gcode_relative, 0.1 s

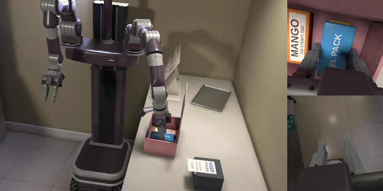R 403 -200 904, 49 -1 -87, -3 -100 0, 35. L 532 416 862, 0 17 -98, 100 -6 -1, 57. Base. Camera 1683 392 1667, -88 -7 -46, -11 99 8

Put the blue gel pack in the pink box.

T2 G91 G1 X-0.1 Y0.1 Z-8.1 A0.0 B0.0 C0.0 S52.0
